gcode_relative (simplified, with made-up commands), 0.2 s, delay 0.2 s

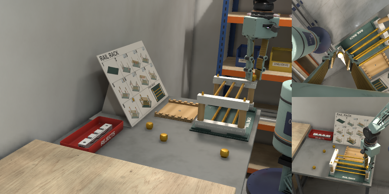R 395 -138 970, 0 0 -100, 92 -39 0, 36. Base. Camera 1700 452 1316, -69 -65 -32, -69 72 3

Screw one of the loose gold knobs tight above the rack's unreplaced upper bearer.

G91 G1 X0.0 Y0.0 Z0.0 A0.0 B0.0 C17.7 S36.5
